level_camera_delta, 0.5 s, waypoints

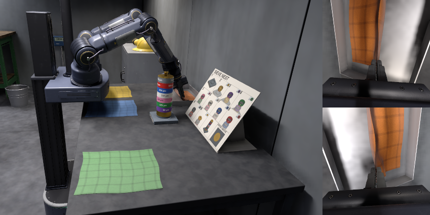R 160 506 1491, 37 93 9, 90 -38 20, 2. L 118 506 1671, 37 92 9, -90 38 -21, 2. Base. Camera 552, 2 37 93, 100 -5 0

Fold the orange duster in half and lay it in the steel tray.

R477519495500500501498 L477519495500500501498 B500500500
